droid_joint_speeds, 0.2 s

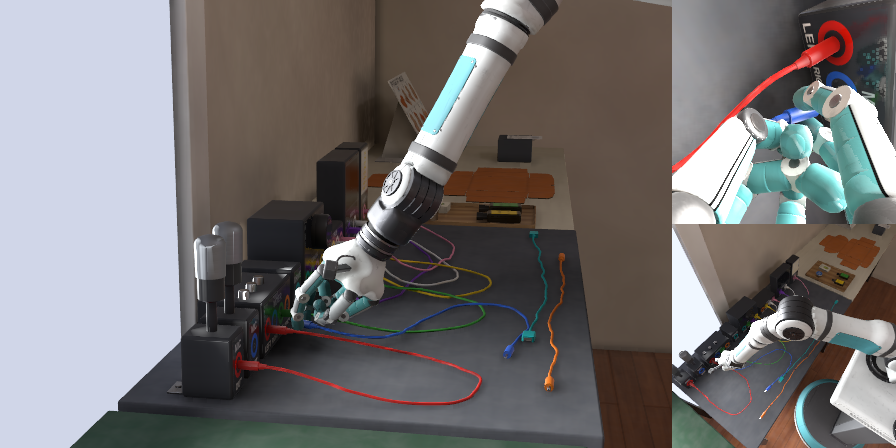R joints -27 68 81 83 -15 12, 721 267 35, 58 0 -82, 25 -95 18, 19, tips 0 14 123, 22 -4 149, 10 15 148, 16 -11 103, 22 8 80. Torso joints 813. Base. Camera 407 1730 519, 18 -96 -21, -98 -19 0

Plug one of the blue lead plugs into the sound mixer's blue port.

[0.01, 0.00, 0.00, -0.03, 0.01, 0.02, 0.84, 0.000, 0.000, 0.000, 0.000, 0.000, 0.000, 0.000, 0.000, 0.000, 0.000, 0.000, 0.000, 0.000, 0.000, 0.000, 0.000, 0.000, 0.000, 0.00]
